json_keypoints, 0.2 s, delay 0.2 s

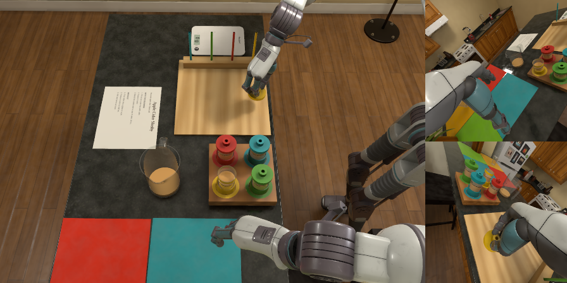R 600 3 95, 1 0 -100, 62 79 1, 15, tips 21 41 153, 30 76 155, 5 75 154. L 598 638 297, 0 -1 -100, -95 32 0, 119, tips 21 14 152, 30 -130 154, 6 -130 154. Base. Camera 660 901 1125, 6 -54 -84, -99 -12 1
{"right": {"points": [598.8, 2.3, 214.8, 589.0, -10.8, 94.7, 610.5, 16.6, 95.0], "thumb": [21.3, 40.5, 152.7], "index": [29.8, 76.3, 154.5], "middle": [5.4, 75.2, 153.9]}, "left": {"points": [598.8, 639.3, 417.1, 532.3, 660.5, 297.3, 664.1, 616.5, 297.0], "thumb": [21.4, 13.5, 151.9], "index": [29.9, -129.6, 153.6], "middle": [5.8, -130.1, 154.5]}, "base": [0.0, 0.0, 0.000]}

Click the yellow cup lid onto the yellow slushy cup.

{"right": {"points": [607.8, 41.0, 294.9, 600.3, 32.9, 175.0, 612.7, 48.7, 174.8], "thumb": [22.5, 47.9, 151.1], "index": [29.2, 70.7, 153.1], "middle": [5.6, 73.1, 152.9]}, "left": {"points": [598.6, 639.4, 416.4, 532.0, 660.7, 296.6, 663.9, 616.7, 296.2]}}
